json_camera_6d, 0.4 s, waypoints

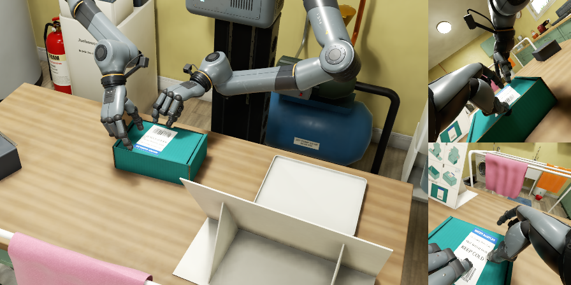R -214 -18 1408, 38 79 49, -32 61 -73, 46, tips 17 4 124, 27 89 125, 6 44 75, -13 40 67. L -138 -60 1466, -42 90 14, 50 10 86, 21, tips 16 -19 124, 26 -69 125, 6 -44 75, -13 -40 67. Base. Camera 1001, 3 -77 -64
{"right": {"position": [-0.214, -0.018, 1.408], "rotation": [0.867, -0.127, -0.481, -0.316, 0.606, -0.730], "gripper": 0.046, "thumb": [0.017, 0.004, 0.124], "index": [0.027, 0.089, 0.125], "middle": [0.006, 0.044, 0.075], "ring": [-0.013, 0.040, 0.067]}, "left": {"position": [-0.138, -0.060, 1.466], "rotation": [-0.757, -0.434, 0.488, 0.499, 0.098, 0.861], "gripper": 0.021, "thumb": [0.016, -0.019, 0.124], "index": [0.026, -0.069, 0.125], "middle": [0.006, -0.044, 0.075], "ring": [-0.013, -0.040, 0.067]}, "base": [0.000, 0.000, 0.000]}

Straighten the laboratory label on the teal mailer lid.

{"right": {"position": [-0.212, 0.009, 1.377], "rotation": [0.867, -0.127, -0.481, -0.316, 0.606, -0.730], "gripper": 0.046, "thumb": [0.017, 0.003, 0.124], "index": [0.027, 0.089, 0.125], "middle": [0.006, 0.044, 0.075], "ring": [-0.013, 0.040, 0.066]}, "left": {"position": [-0.137, -0.061, 1.469], "rotation": [-0.732, -0.453, 0.509, 0.547, 0.055, 0.836], "gripper": 0.017, "thumb": [0.016, -0.022, 0.124], "index": [0.025, -0.069, 0.125], "middle": [0.006, -0.044, 0.075], "ring": [-0.013, -0.040, 0.067]}, "base": [0.000, 0.000, -0.001]}
